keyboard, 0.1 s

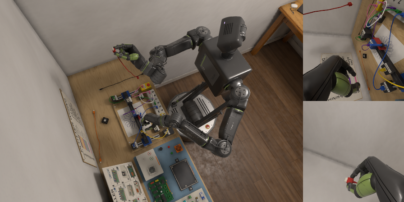R -129 771 556, -89 -42 -18, -20 0 98, 5, tips 16 32 124, 16 59 126, 7 45 65, -10 42 57, -22 42 52. L -1 1196 331, -51 75 -42, 63 0 -78, 8, tips 15 -30 125, 15 -64 125, 6 -43 74, -10 -40 66, -21 -39 59. Base. Camera 1424, 3 92 38, 100 -3 0

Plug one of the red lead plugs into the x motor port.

R> d3 r1 x5 L> d2 r1 x1
